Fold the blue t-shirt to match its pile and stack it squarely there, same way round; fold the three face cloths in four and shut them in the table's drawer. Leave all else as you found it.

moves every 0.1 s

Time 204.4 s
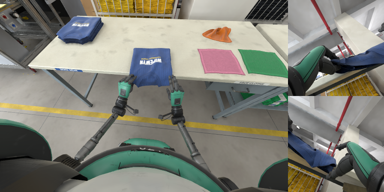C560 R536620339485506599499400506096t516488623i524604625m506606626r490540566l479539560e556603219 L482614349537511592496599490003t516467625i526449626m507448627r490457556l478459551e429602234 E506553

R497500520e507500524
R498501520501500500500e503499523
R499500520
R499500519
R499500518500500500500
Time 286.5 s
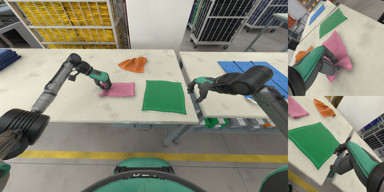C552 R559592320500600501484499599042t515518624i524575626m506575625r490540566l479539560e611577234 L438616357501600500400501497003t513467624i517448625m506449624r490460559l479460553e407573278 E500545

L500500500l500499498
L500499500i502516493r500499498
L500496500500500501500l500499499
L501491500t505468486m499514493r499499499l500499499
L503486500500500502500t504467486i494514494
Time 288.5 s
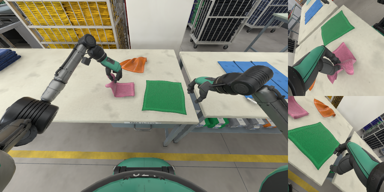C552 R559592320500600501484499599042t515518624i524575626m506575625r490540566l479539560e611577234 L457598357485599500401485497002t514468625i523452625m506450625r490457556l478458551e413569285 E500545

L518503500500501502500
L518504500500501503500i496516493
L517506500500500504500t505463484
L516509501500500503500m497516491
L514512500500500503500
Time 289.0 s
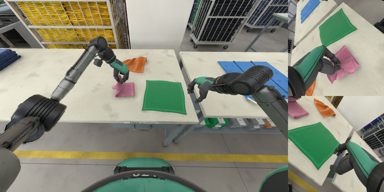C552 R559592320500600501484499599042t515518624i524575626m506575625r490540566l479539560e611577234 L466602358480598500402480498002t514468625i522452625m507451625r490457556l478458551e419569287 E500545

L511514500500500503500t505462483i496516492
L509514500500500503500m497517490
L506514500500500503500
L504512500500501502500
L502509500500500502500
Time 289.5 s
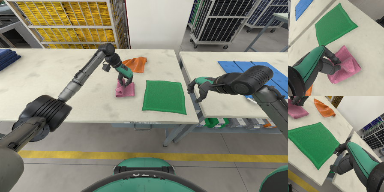C552 R559592320500600501484499599042t515518624i524575626m506575625r490540566l479539560e611577234 L469608358475597499403475498002t515468625i523452625m507451626r490457556l478458551e422570288 E500545

L501505500
hold
hold
hold
L501500500500501499500t504467486i496512494m498513492r500500501l500500501
L503500500500501498500t502487495i500496500m499496498r500501504l501501504
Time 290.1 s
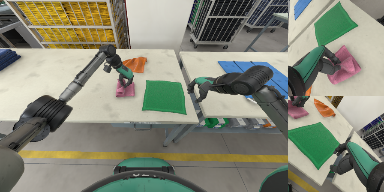C552 R559592320500600501484499599042t515518624i524575626m506575625r490540566l479539560e611577234 L470609358475597500403475499002t515468625i523451625m506451626r490457556l478458551e423571288 E500545

L504500499500500497500t501509499i501479502m500479501r500502508l501502506
L504500499500500497500t500518499i502472500m500476500r500501506l501502507
L504500500500500497500t500523500i500474499m500479499
L505500500500500496500t499514500i499485498m500486499r500500502l500501503
L505500500500500496500t500504500i499495500m500493500r500500502
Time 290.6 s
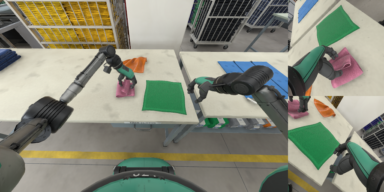C552 R559592320500600501484499599042t515518624i524575626m506575625r490540566l479539560e611577234 L472610357481598499402481499050t515487624i524420625m506422625r490459564l479461559e423572287 E500545

L504500500500500497500
L503500500500500497500r500501501
L504500500501500497500i500501500r500501501
L504500500501500497500
L504500499500500497500
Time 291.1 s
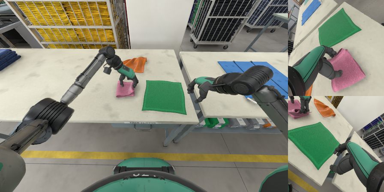C552 R559592320500600501484499599042t515518624i524575626m506575625r490540566l479539560e611577234 L475610358486599500401486498050t515486624i524421626m506420625r490460566l478461559e423573287 E500545

L504500499500500497500
L504500500500500497500
hold
L501500500
hold
hold
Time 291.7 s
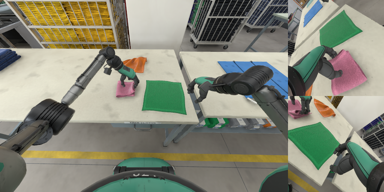C552 R559592320500600501484499599042t515518624i524575626m506575625r490540566l479539560e611577234 L476610357489599500401489499050t515486624i524421626m506420625r490460566l478461559e424574286 E500545

Rt500501500i500499500m500499500 L504499500500500499500t500495500i500505500m500505500
R499501499t500507499i500496499m500497499r500500499l500500499 L508498500500500498500
R498502499t500502500i500497500m500498500l500499500 L514494501500500497500t500495500i500505500m500505500
R497503499t500504500i500497500m500498500 L516490500500498496500t500500501i500501500m500501500
R497504499t501509498i500495499m500495499r500501498l500500498 L515482498501495495500t500495499i500504499m500503499
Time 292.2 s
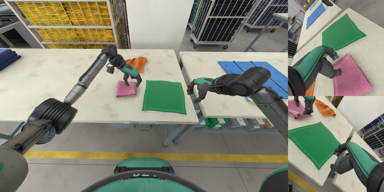C552 R558593320500600501484499599035t515522624i524571625m506573625r490540566l479539560e611577234 L482607357494600500400494497040t515481625i524426626m506426625r490460566l478461559e426574287 E500545

R496505499t500499500i500501500m500499500r500500501l500501500 L512476496501492495500t500499500i500502500m500502500
R496506499i500502500r500500501 L510473494500490496500t500496500i500502500m500502500
R497506499l500500501 L510477492500487496500t500492498i500504499m500504499r500499498l500500498
R497507500500501500500 L511486490500486498500t499500500i500499500m500500501r500500501l501500500
R497506500 L512495488500485499500t500502500m500499500r500500501
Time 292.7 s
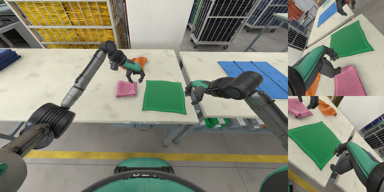C552 R556596320500600501484499599036t515521624i524572625m506572625r490540566l478539560e610578233 L488597354500600500403500476031t515475624i524429625m506429625r490460565l479461559e424576284 E500545

R497505500 L512500486500485500500l500500501
R498505499 L512501484500485500500i500499500
R498505499 L511501483500485499500
R499504499 L511502482500484499500
R498504500500501500500 L510502481500484500500
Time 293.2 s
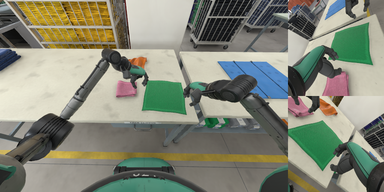C552 R555599319500600501485499599036t515521624i524572625m506572625r490540566l478539560e610579233 L494598345501600501413501450036t515478624i524428625m506427625r490460566l478461559e422583277 E500545

R498504500 L510502481500485500500
R498505500 L509503481500485500500
R499505499 L509503481500485500500
R498505499 L509503482500485501500
R498506499 L509504482500485501500
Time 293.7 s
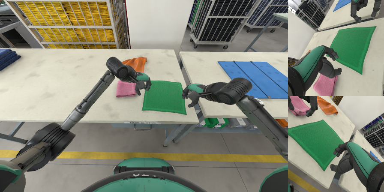C552 R554601319500600501485499599036t515521624i524572625m506572625r490540566l478539560e609580232 L498599336501600501430501429036t515478624i524428625m506427625r490460566l478461559e422588271 E500545

R498507500 L508505483500485500500
R497508500500501500500 L508505484500485500500e504507491
R496510499 L507510484500485500500e505508491
R496513499 L507514485500485501500e506509489
R497514499 L506518487500486500500
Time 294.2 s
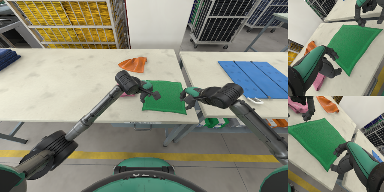C552 R553607319500600501486499599036t515521624i524572625m506572625r490540566l478539560e608581231 L502604328500600501451501413036t515478624i524428625m506427625r490460566l478461559e424593266 E500545

R497513500 L505517489500488500500
R498511499 L503515491500491500500
R498508500 L502510494500494500500
L501505497
hold
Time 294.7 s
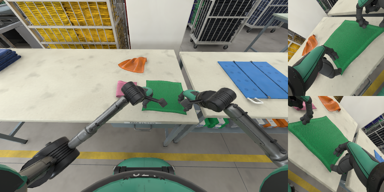C552 R552611319500600501486499599036t515521624i524572625m506572625r490540566l478539560e607583229 L503610324501600501462501408036t515478624i524428625m506427625r490460566l478461559e426596261 E500545

hold
L500500500
hold
R500503499 L500503500
R500508499 L500507501500499501500
R500512499 L500511501
R501513500 L500512501499499500500
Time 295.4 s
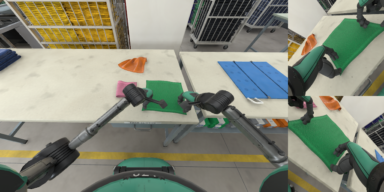C552 R552615319500600501486499599036t515521624i524572625m506572625r490540566l478539560e607583228 L503613325500600501463501407036t515478624i524428625m506427625r490460566l478461559e426596260 E500545

R500510500 L499510501
R500505500 L500505501
L500501500
hold
hold
R500501499 L500501500
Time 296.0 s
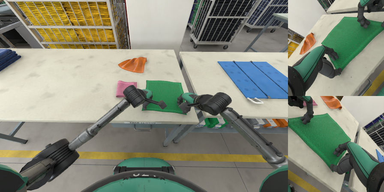C552 R552617319500600501486499599036t515521624i524572625m506572625r490540566l478539560e606583227 L503615325500600500463500407036t515478624i524428625m506427625r490460566l478461559e426597260 E500545

R500502500 L500502500
R500503500 L500503500
R500503500 L500503500
R500504499 L500504500
R500504500 L500504500
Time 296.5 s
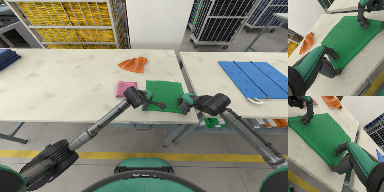C552 R552618319500600501486499599036t515521624i524572625m506572625r490540566l478539560e606583227 L503617325500600501463501407036t515479624i524428625m506428625r490460566l478461559e426597259 E500545

R500504500t500501500 L500504499
L500504500
L500504500m500500501
hold
Rt501501501m501501501 Lt500500501
hold
Ri500500501
Li501500501
hold
Rt500506500i500494500m500495500 Lt500494500i500505500m500505500
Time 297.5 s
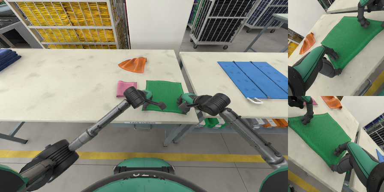C552 R552618319500600501486499599036t515521625i523572626m507572625r490540566l478539560e606584228 L503617325500600501463501407035t515478625i524428626m506428625r490460566l478461559e426597259 E500545

R500504500i500493500 Li500506500
Rt500507500i500492500m499494500 Lt500493500i500506500m500506500
R500503500t500507500i500492500m499494500 L499504500t501493500i500506500m500505500
Rt501507499i500492499m500495500 L499503500t501494500i500506500m500505500
Rt501507499i500492499m500495500 Lt501494500i500506500m500506500
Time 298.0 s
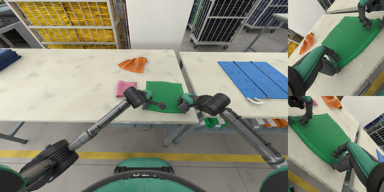C552 R552617319500600501486499599019t514529625i524562626m506564626r490540566l478539560e606584227 L503617325500600501463501407020t515470625i524436626m506435626r490460566l478461559e426597259 E500545

R501504500t500506499i500492499m500495499 Lt500494500i500506500m500506500
Rt500504500m500495500 L500504500t500494500i500507500m500506500
Rt500504500i500494500m500495500 Lt500493499i500507499m500506499
Rt500504500i499494499m500496500 Lt500493499i500507499m500506499
Rt500505500i499493499m500495500 Lt500493500i499507500m500506500
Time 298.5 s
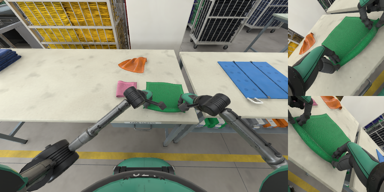C552 R552618319499600502486498599006t515534625i524554626m506557625r490540566l478539560e606584227 L504617325501600501463501407004t515463625i524444626m506443625r490460566l478461559e426597259 E500545

Rt500505500i499493499m500495500 L499503500
Rt500502500m500495500 Lt500492499i499507499m500506500
Ri499494498m500494499 Lt500496499i500507498m500507499
Ri499498499m500493499 Lt500494498i499505498m500503498
Rt500511497i498495498m499496498 Lt501482493i497510496m499508495r500500498l501500499
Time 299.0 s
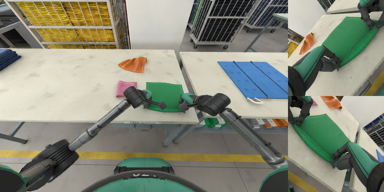C552 R552617319500600502486498599003t515534625i524550626m507552626r490540566l478539560e606584227 L504616325501600501463501407000t516463626i525449626m507447627r490460566l478461559e426597259 E500545

Rt502524492i497490496m499491495r500500498l501500498 Lt502469487i495515494m498513492r500500497l501500497
Rt503535484i495484493m498487491r500500497 Lt504461481i494518491m498517490
Rt504536483i494483492m498485491l501500497 Li493517492m498516491r500500497l501500497
Rt503536483r500500497 Li492515493r500500497l501499497
Rr500500497l501500497 L498504501500500501500
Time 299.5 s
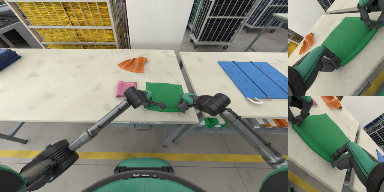C552 R552618319500600501486499599000t517536625i526550626m509553625r490540563l479539557e606584227 L504617325501600501463501407000t514460625i524450626m505448625r490460562l479461556e426597259 E500545

Rr500500497 Li494518492r500500497l500500498
Rt503536483i492483492m496484491r500500497l500500498 Ll500500498
Rr500500497l500500498 Lr500499497l500500498
Rl500500498 Ll500499498
Rr499501498l500501498 Lr500499498
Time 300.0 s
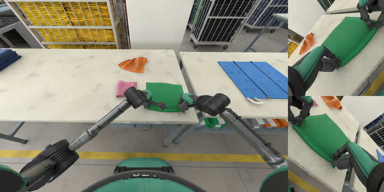C552 R552618319499600501486499599000t516536625i524550626m507552625r491540558l479539553e606584227 L504617325501600501463501407000t514461625i525451625m505449625r490459558l479460552e426597259 E500545

R502502500 L498502501r500499498l500499499
R502499501499500499500 L498499501499500501500l500499499
R502495502r500501499l500501499 L498495502498500501500r499499499
R501489503498500499500m498484491 L499489503498500501500r499499499
R501484504497500499500r500501499l500501499 L499484504498500501500r499498499l500499500
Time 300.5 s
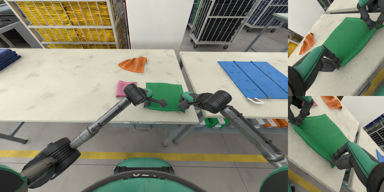C552 R552615319500600499486501599000t516536625i524551626m506552625r490541557l478541551e606583229 L504614325500600499463498407000t514460625i525451625m505449625r490458556l478459551e427596260 E500545

R501481506497500499500r500502499 L499481506498500502500
R502480508497500499500 L500481509497500502500
R503481511 L500482512
R503483514497500500500 L501483514498500501500
R503485516 L501485516498500501500e507489519
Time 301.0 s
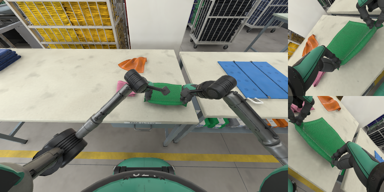C552 R552606325501600494486506599000t516536625i524551626m506552625r490543556l478542551e605583238 L504605330498600495463494407000t514460625i525451625m505449625r490457556l478458551e432593268 E500545

R503486518498500499500 L501487518497500501500e502485523
R503489519498500499500 L501489519498500501500e501483523
R504491520497500499500 L501491520498500501500e502484520
R504492520 L502493520498500501500e501483520
R504494521498500499500 L502495521498500501500e502483519
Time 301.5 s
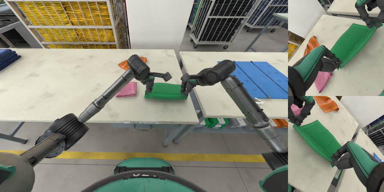C552 R554601334502600491486510599000t516536625i524551626m506552625r490543556l478542551e602582249 L506600340496599490463490408000t514460625i525451625m505449625r490457556l478458551e433585278 E500545

R503497521498500500500 L501497522498500501500e502483517
R504499522498500500500 L501499522498500501500e501483516
R504501521498500500500 L501501522e502483514
R504502521498500499500 L501503521499500501500e506487511
R503504521498500499500 L501504521498500501500e510490509
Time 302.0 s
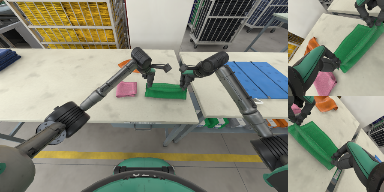C552 R555602345502599486486514598000t516536625i524551626m506552625r490543556l478542551e598582259 L507601350495599487463486408000t514460625i525451625m505449625r490457556l478458551e435578286 E500545

R503506521498500499500 L502507520498500501500e511492508
R504509520498500499500 L502509520498500501500
R504512517498500500500 L501512518498500501500
R503515514497500500500 L500515515498500501500
R502515512 L500516511498500501500
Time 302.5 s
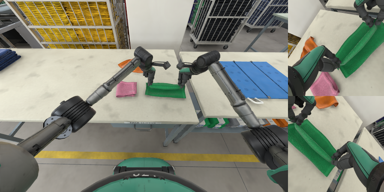C552 R557607353502598481486519597000t516536625i524551626m506552625r490543556l478542551e593581265 L508607359493598483463481409000t514460625i525451625m505449625r490457556l478458551e441574289 E500545

R502515509498500499500i494482491 L500515508498500501500
R502513505498500499500 L500513506
R502510503 L499510504499500501500
R501506502i493482492 L499507501
L499503500
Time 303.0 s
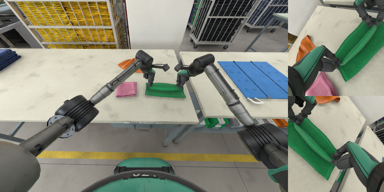C552 R557613355503598479486521597000t517536625i525550626m506551625r490543556l478542551e591581267 L509612361492598480463479409000t514460625i525451625m505449625r490457556l478458551e444573289 E500545

R501500500
hold
hold
R502499502t502532485i494486494m499489493l500500501 L499500501501500500500t504468485i495513494m500512493r500500501
R502499503502500500500t500513494i498501499m500503498r500499502l501498502 L499500503502500500500t502488494i499498499m501498497r501502503l501502503
R502499504t499491499i502519502m500519501r500498507l501498505 L499500504502500499500t501513499i501482501m500482500r500503508l501502506
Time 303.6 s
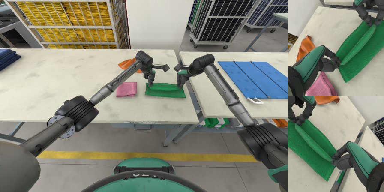C552 R557613356503598481486520597001t516537624i523553626m506553624r490542557l479540552e591581267 L509612362492598482463480409000t516459624i525446626m508446624r490458558l478459552e444574289 E500545

R502500504503500500500t499482499i501518499m501524501r500498506l501498507 L499500504502500499500t499522500i500480500m499483500r500502505l501502507
R501500504503500500500t499477500i500522498m500522501 L500500504503500499500t499527500i498479499m499478501l500501505
R500500503503500501500t499486500i499512498m500511500r500500502 L501500503t499515500i498487499m499489501r500500502l500501503
R500499503t500496500m500503500r500500502l500500502 L501499503503500499500t500504499i499495499
R500499503502500500500i500501500m500499500r500500502 L501499504t500499500m500500501r500500502
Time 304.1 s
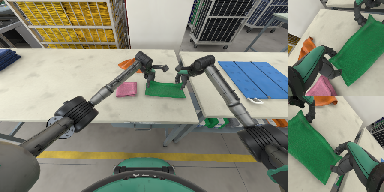C552 R558613358502599485486516598044t515518624i523576625m506576625r490540564l479539559e591581266 L509612364494599486463485408043t515482624i524424625m506424625r490460564l478461559e444574289 E500545

R500500504503500500500r500500502 L500500504502500499500m500501500r500500502
R500500504r500500502 L501500504503500499500r500500502
R501500503502500501500 L500500503503500499500
R500500503503500501500 L501499503503500499500
R500500503503500500500 L500499503
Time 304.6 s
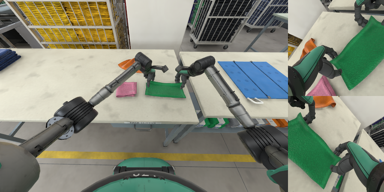C552 R558613360501599490486511598042t515518624i523576625m506575625r490540566l479539560e591582266 L510612366496599490463490408042t515482624i524425625m506425625r490460566l478461559e443575289 E500545

R500500503502500500500 L501500503502500499500
R501500502
R500500501501500500500 L500500501
R500499500
hold
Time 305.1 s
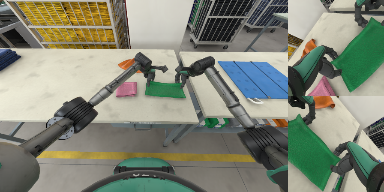C552 R558613361502600491486509599042t515518624i523576625m506575625r490540566l479539560e591582265 L510612367496600492463491408042t515482624i524425625m506425625r490460566l478461559e443575289 E500545

hold
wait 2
R500499505501500500500 L501499504501500499500
R501497510502500501500 L502497509503500499500
R501489511504498501500 L502489512504500499500
R501481507505496501500 L499481512505500498500
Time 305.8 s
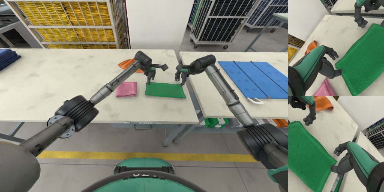C552 R558610365501600495484505599042t515518624i523576625m506575625r490540566l479539560e591581267 L510610371498600495463495407042t515482624i524425625m506425625r490460566l478461559e444574289 E500545

R502472503505492501500 L496472508505500498500
R502469500504487501500 L492469504504500498500
R501476499503485501500 L488471503503500499500
R500489498502484501500 L484478504503500499500
R501496497501484501500 L479484506503499499500
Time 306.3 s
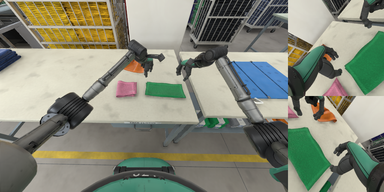C552 R559600365500600501462499592042t515518624i523576625m506575625r490540566l479539560e594578268 L505596374501600503463503407042t515482624i524425625m506425625r490460566l478461559e439571291 E500545

R500498496500483501500 L476488506503498499500
R500498494500483500500 L472489507503498499500
R500498493500483500500 L470489507503497499500e478499497
R500498492500484500500 L468491506503497499500
R500499492500484501500 L467492506503497499500
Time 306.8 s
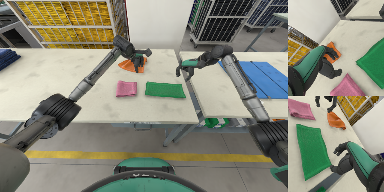C552 R559599362500600501436499577042t515518624i523576625m506575625r490540566l479539560e596576268 L490591377502600508467508406042t515482624i524425625m506425625r490460566l478461559e429571289 E500545

R500499492500484501500 L467493506503497499500
R500499493500483500500 L467494506502497499500
R500499493500483500500 L467494506503497499500
R500500493500484500500 L467495507503497499500
R500500493500484500500 L469495506503497499500
